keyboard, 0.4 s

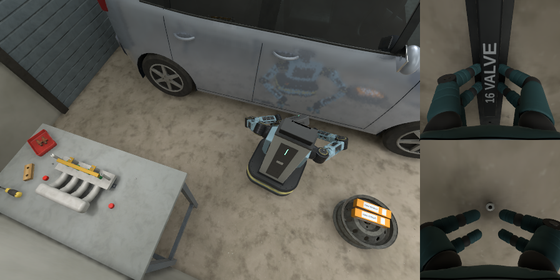R 847 1934 962, 0 100 0, 98 0 -21, 25, tips 19 -21 109, 19 20 109, -19 21 109, -19 -21 109. L 548 1931 1123, 0 100 0, -26 0 -97, 23, tips 18 19 130, 19 -20 131, -19 -20 131, -19 20 130. Base. Camera 1950, -6 88 47, 100 6 0

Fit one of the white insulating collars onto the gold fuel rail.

R> f19 L> x15
